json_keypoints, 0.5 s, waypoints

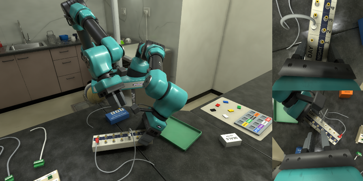R 790 -68 165, 49 33 -81, 71 -69 15, 23. L 843 7 48, 0 -59 -81, -100 4 -3, 60. Camera 1305 -87 492, -87 15 -47, 18 98 -3
{"right": {"points": [731.7, -107.3, 261.9, 775.0, -53.1, 161.7, 805.3, -82.3, 168.0]}, "left": {"points": [842.7, 76.9, 145.3, 803.2, 8.0, 46.9, 882.9, 5.2, 49.2]}}

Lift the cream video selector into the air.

{"right": {"points": [731.6, -107.4, 262.1, 774.9, -53.2, 161.9, 805.2, -82.5, 168.2]}, "left": {"points": [798.5, 77.9, 199.0, 780.9, 7.6, 97.1, 849.2, 5.1, 110.9]}}
